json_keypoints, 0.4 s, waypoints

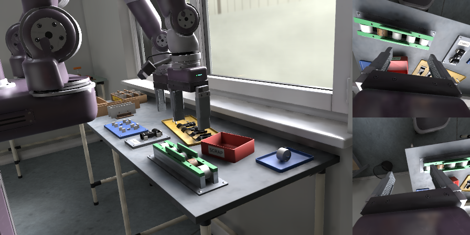R 316 -268 233, 0 0 -100, 0 100 0, 94. L 415 11 188, 0 0 -100, 0 100 0, 94. Base. Camera -58 -855 434, 48 84 -27, 85 -52 -10
{"right": {"points": [316.6, -268.2, 352.8, 316.2, -325.1, 232.8, 316.2, -211.1, 232.9]}, "left": {"points": [415.2, 10.8, 308.4, 414.8, 67.9, 188.4, 414.8, -46.1, 188.3]}, "base": [0.0, 0.0, 0.000]}

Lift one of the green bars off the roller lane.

{"right": {"points": [315.7, -268.7, 352.9, 315.5, -325.5, 232.8, 315.5, -211.5, 233.0]}, "left": {"points": [414.3, 10.3, 308.7, 414.2, 67.5, 188.8, 414.1, -46.5, 188.6]}, "base": [59.3, 6.4, -0.049]}
